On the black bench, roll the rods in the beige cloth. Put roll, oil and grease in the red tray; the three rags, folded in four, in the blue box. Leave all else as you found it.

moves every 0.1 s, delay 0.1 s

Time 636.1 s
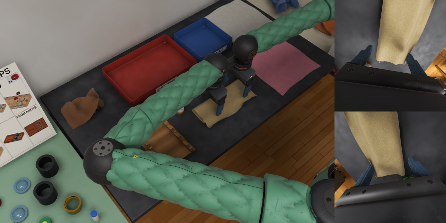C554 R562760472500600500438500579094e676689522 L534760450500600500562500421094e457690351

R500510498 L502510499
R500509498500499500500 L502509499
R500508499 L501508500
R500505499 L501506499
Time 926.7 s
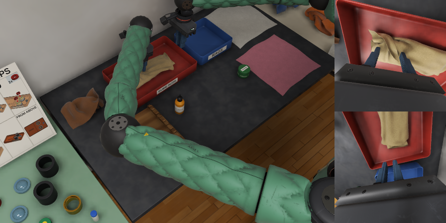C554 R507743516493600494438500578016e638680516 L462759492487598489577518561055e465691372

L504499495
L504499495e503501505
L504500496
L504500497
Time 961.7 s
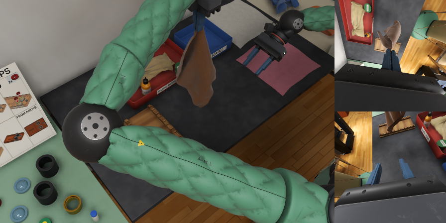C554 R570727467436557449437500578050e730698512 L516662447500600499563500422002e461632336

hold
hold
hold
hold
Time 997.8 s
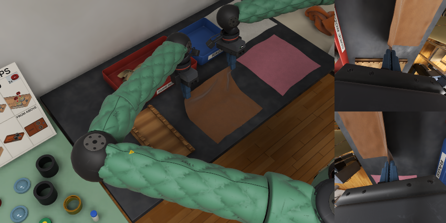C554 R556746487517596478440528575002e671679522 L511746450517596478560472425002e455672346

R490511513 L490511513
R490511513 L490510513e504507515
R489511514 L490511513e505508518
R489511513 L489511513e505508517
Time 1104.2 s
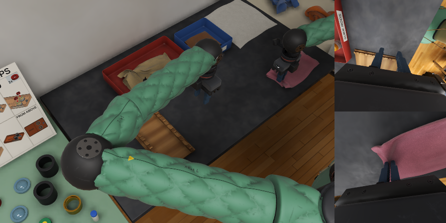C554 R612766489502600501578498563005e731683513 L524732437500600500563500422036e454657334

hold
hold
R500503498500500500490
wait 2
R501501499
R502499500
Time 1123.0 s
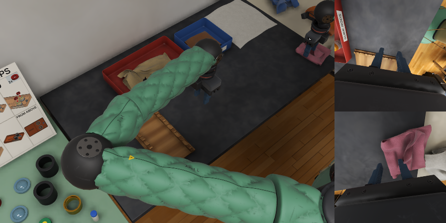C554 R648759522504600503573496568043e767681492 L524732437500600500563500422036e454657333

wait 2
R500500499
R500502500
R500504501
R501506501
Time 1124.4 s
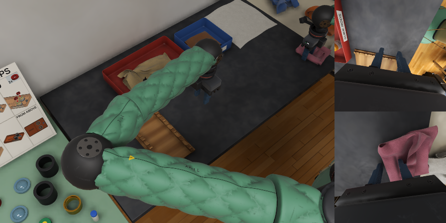C554 R648766524504600503573496568043e766681493 L524732437500600500563500422036e454657333

hold
hold
R501500500500500500493
R502500500
R502500500
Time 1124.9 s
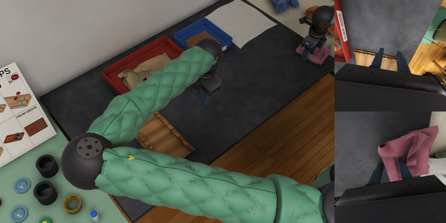C554 R648767524504600503573495568043e766681493 L524732437500600500563500422036e454657333

R502500501501499499493
R503500501
R502500500500500500493
R503500501
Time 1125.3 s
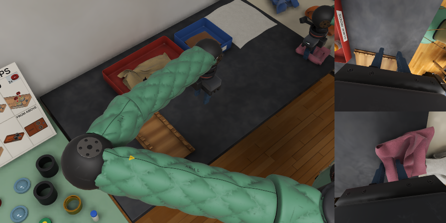C554 R649767525505600504572494569030e766681493 L524732437500600500563500422036e454657333

R503500501500500500493
R503500501
R502501501501500499493
R502501501
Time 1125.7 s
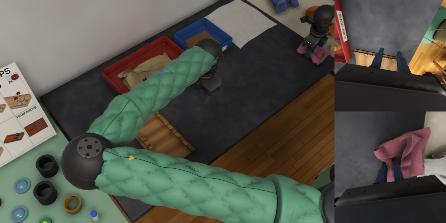C554 R650766526505600504572494569017e766681492 L524732437500600500563500422036e454657333

R502501500500500500496
R502501500
R501501500500500500497
R501501499
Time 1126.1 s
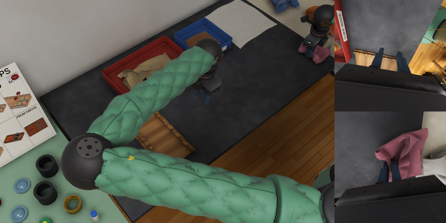C554 R651766526505600504572493569009e767681492 L524732437500600500563500422036e454657333

hold
hold
R501499499
R501497499
R501493500
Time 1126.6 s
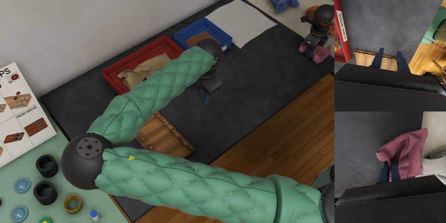C554 R651766526506600504572493569006e767681492 L524732437500600500563500422036e454657334

R500488500500501500500
R500483499
R500482499500500500490
R499481499
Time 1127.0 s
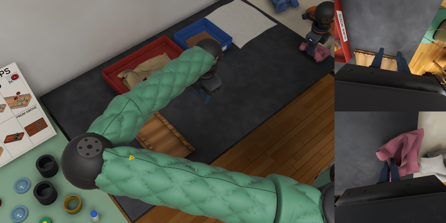C554 R651762527506600504573493568006e767681491 L524732437500600500563500422036e454657333

R498482499500501500500
R497482499
R496482499500501501500
R496482499
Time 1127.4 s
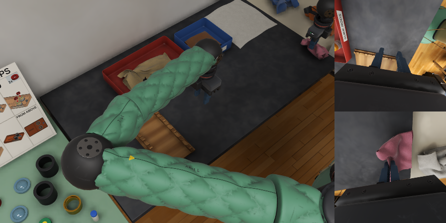C554 R650755527505600504573493568005e768680491 L524732437500600500563500422036e454657333

R496482500499501501500
R495483500
R494483499499501500500
R493483499500502501500
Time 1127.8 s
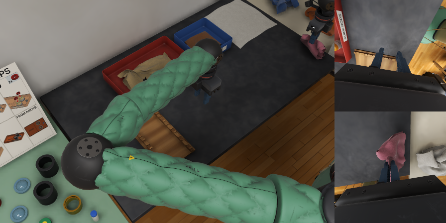C554 R648747527504600503574495567005e767678492 L524732437500600500563500422036e454657333

R492484500
R492485500499501501500
R491485500499501501500
R489485500499501501500e487494510 Le500503504
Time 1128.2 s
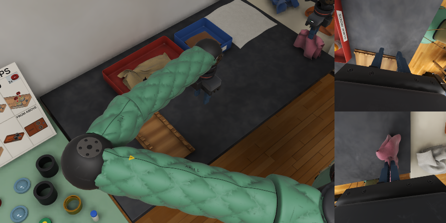C554 R645741528503600502576497565005e766678493 L524732437500600500563500422036e454657333

R487487501500501501500
R487488501500502501500
R487488501
R488489501499501501500
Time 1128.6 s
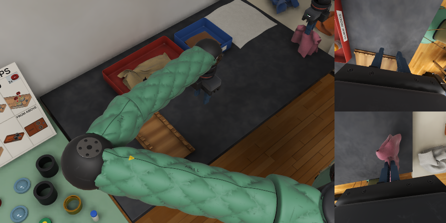C554 R640736529501600501577498564005e762676496 L524732437500600500563500422036e454657333

R490491500
R494493500
R496495499
R498497499
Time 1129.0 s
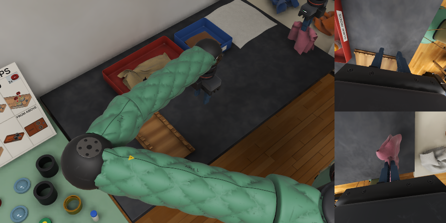C554 R636733530500600500578500563005e758675498 L524732437500600500563500422036e454657333

hold
hold
R500498498
R500498498500501500500
hold
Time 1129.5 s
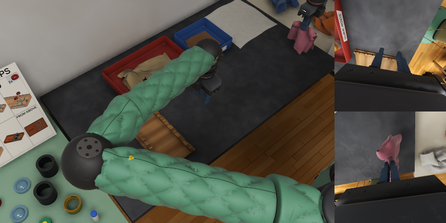C554 R635732530500600500578500563005e758675499 L524732437500600500563500422036e454657333

hold
hold
hold
R497498500
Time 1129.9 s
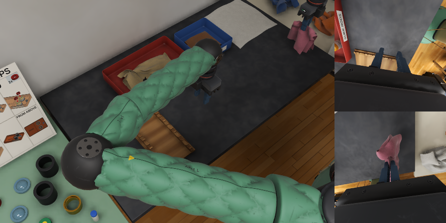C554 R635732530500600500578500563005e758675499 L524732437500600500563500422036e454657333

R493498502
R487498505
R483498508
R479498511
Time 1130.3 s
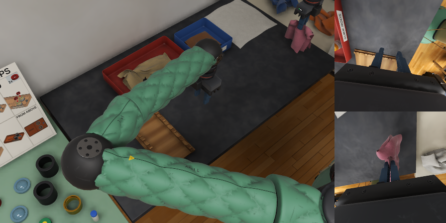C554 R631732532501600500578500563005e755675501 L524732437500600500563500422036e454657333

R476498512
R474498513
R474498513e469496516
R474498513
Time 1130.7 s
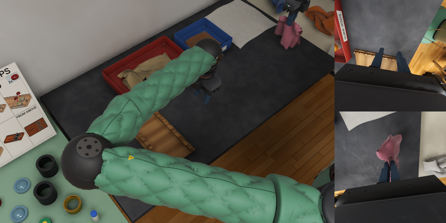C554 R621732538501600500578500563005e745675507 L524732437500600500563500422036e454657333

R474497513
R474498512
R475499512
R474499513
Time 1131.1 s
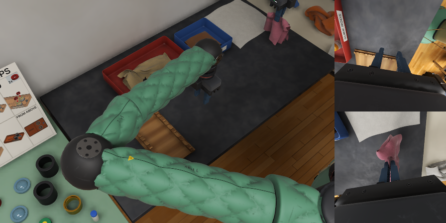C554 R609732544501600500578500563005e733673512 L524732437500600500563500422036e454657333

R474498513
R475498512e466497511
R474499513
R474499513
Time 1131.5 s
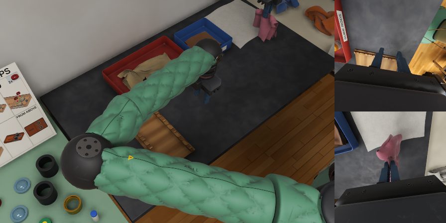C554 R598733551501600500578500563005e721673516 L524732437500600500563500422036e454657333

R475500512
R475499513
R474500513
R474500513
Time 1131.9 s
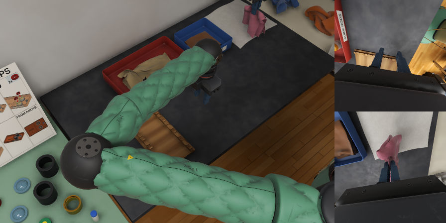C554 R585733558501600499578500563005e706673520 L524732437500600500563500422036e454657333

R475500513e463502506
R474500513e462501505
R475500512e463502504
R477500511e465505503
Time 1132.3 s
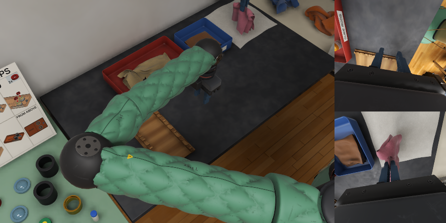C554 R575735563501600499578500563005e697672522 L524732437500600500563500422036e454656333

R480498510e468502502
R487499507
R493498503
R497498500
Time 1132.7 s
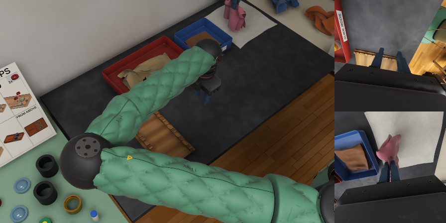C554 R568735568500600500578500563005e687673523 L524732437500600500563500422036e454657333

hold
hold
hold
hold
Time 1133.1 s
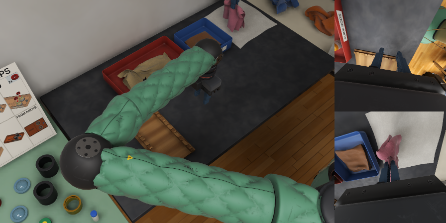C554 R567735568500600500578500563005e686673523 L524732437500600500563500422036e454657333

hold
hold
hold
hold
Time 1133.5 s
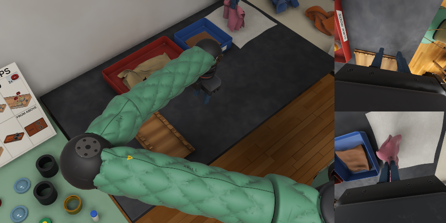C554 R567735568500600500578500563005e686673523 L524732437500600500563500422036e454657333

hold
hold
R498498498
R496499496
R493499493
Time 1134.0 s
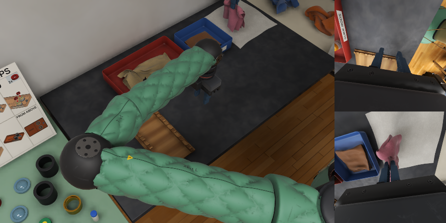C554 R567735568500600500578500563005e686673523 L524732437500600500563500422036e454657333

R490499491501500500500
R487499489501500499500
R485500487501500499500
R484500486501500499500
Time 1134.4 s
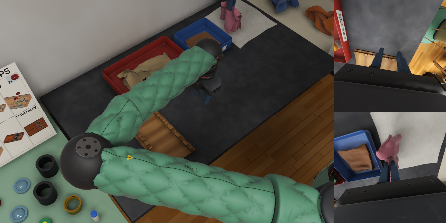C554 R562735564501600501578498563005e681673523 L524732437500600500563500422036e454657333

R484500487501500499500
R484499488501500499500
R484500487501500499500e474499499
R485501487501500499500e475501499
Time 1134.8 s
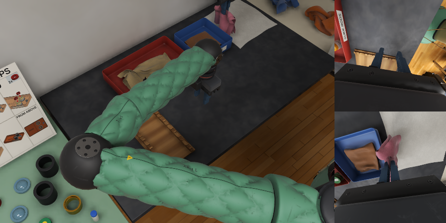C554 R555736560503600502578497563005e676673523 L524732437500600500563500422036e454657333

R485501487501500499500e477503498
R487503488501500499500
R488503490502500499500
R489500491502500499500
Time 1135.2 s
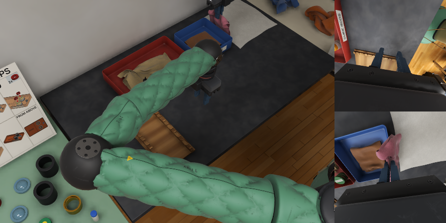C554 R549738554505600504578494563005e670673522 L524733437500600500563500422036e454657333

R490503490501500498500
R491504491501500498500
R491505491501500498500
R491505492502500498500
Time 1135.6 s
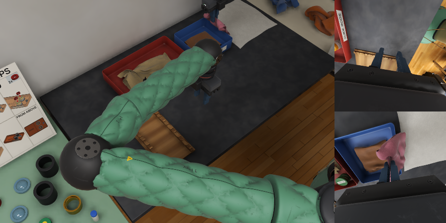C554 R543740550508600506577490563005e663673522 L524732437500600500563500422036e454657333

R492505492502500498500
R492506492502500498500
R492506492
R493506493501500499500
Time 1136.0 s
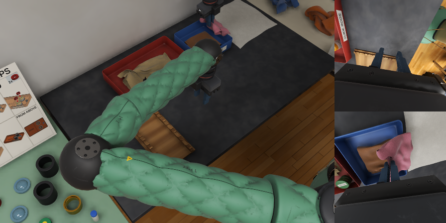C554 R540743548510599508577487562005e659674521 L523732437500600500563500422036e454657333

R494505493502500498500
R494506493502500498500e481503496
R494506494
R494507495501500499500
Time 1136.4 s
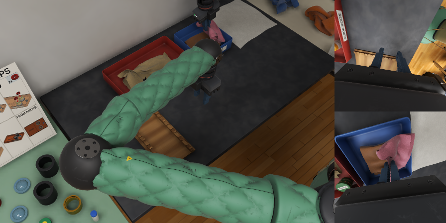C554 R536746545513599510577483562005e654674520 L523732437500600500563500422036e454657333

R495508494502500498500
R495507494502500498500
R495507495501500498500
R496508495501500499500
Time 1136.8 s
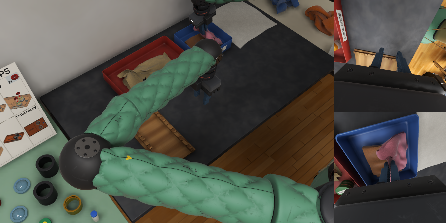C554 R533750542515598513576480562005e650675519 L523732437500600500563500422036e454656333

R496507495502500499500
R496507495
R496506495501500499500
R497506496501500498500
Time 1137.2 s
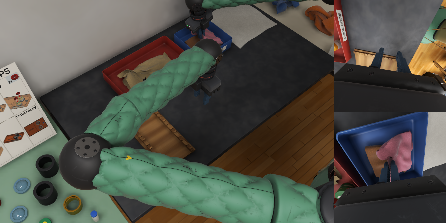C554 R531754541517597514576478561005e646677518 L523732437500600500563500422036e454656333

R496506496
R496507496501500499500
R497507496
R497507496501500499500
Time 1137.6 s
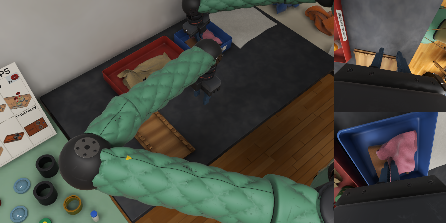C554 R528758539520597516575475561005e642679517 L523732437500600500563500422036e454656333

R498506496501501499500e485506495
R498505496501501499500e486506495
R497504496501500499500e486506494
hold
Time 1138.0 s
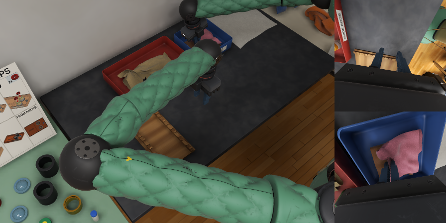C554 R527761537521596517575473560005e640680516 L523732436500600500563500422036e454657333

R500501498
hold
hold
hold
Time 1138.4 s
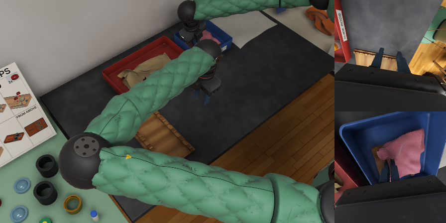C554 R526762537522596517575472560005e638680516 L523732437500600500563500422036e454656334

hold
hold
R502499500
R503499501
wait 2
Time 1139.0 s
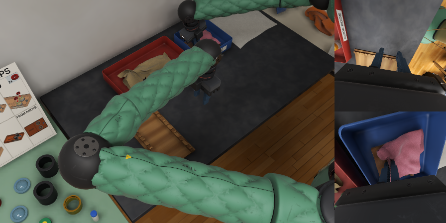C554 R526762537522596517575472560005e638680516 L523732437500600500563500422036e454656333

hold
R500497499500500500519
R499496498
R498496497
R498495497
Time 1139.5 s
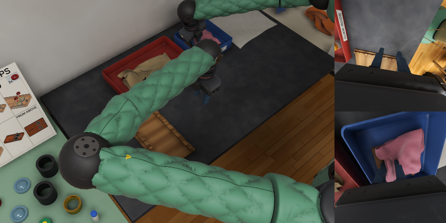C554 R526761537522596517575472560024e638680516 L523732437500600500563500422036e454656333

R498494497
R498493497
hold
hold
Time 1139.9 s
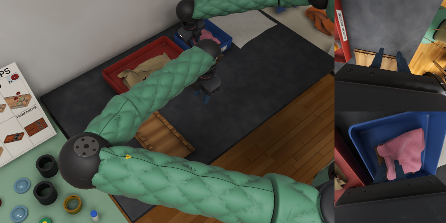C554 R524759535522596517575472560024e637679516 L523732437500600500563500422036e454656333

hold
R501497499
R500494498500500501500
R499490497499500502500
R498487497498500503500
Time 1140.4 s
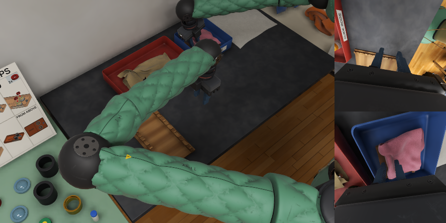C554 R524757535521596517575474560024e637678516 L523732437500600500563500422036e454656333

R499485498497500503500
R501483499497500503500
R503482500497500504500
R505483501497500504500e503497502
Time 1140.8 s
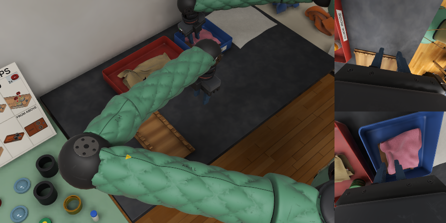C554 R523752534516598513576479561024e639677516 L523732437500600500563500422036e454656333

R505484501497500503500
R504486501498500503500
R503490501
R502493501499500501500
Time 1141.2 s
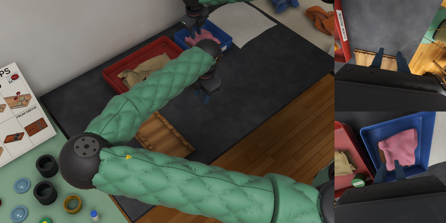C554 R525745535512599510577485562024e644674518 L523732437500600500563500422036e454656333

R502496500
hold
hold
R505498502500498500512 L504499503
